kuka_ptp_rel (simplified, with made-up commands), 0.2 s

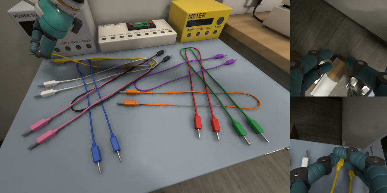R joints 78 21 -78 70 -85 32 -137, 516 174 71, 15 73 -67, 96 6 28, 0, tips 0 -7 144, 12 0 143, -12 13 147. L joints 116 87 -111 108 -91 80 -19, 450 423 236, 14 31 -94, 52 -83 -19, 19, tips 0 19 145, 12 -17 147, -12 -17 147. Torso joints 486. Base. Head -15 52. Camera 181 -19 235, 59 -15 -79, -25 -97 0

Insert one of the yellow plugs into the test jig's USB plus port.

R: PTP_REL {A1 3.65, A2 5.32, A3 -2.21, A4 9.78, A5 -6.70, A6 -2.98, A7 24.33}
L: PTP_REL {A1 -0.03, A2 -0.04, A3 -0.01, A4 -0.08, A5 0.01, A6 -0.03, A7 -0.04}
L: GRIP(19.2)
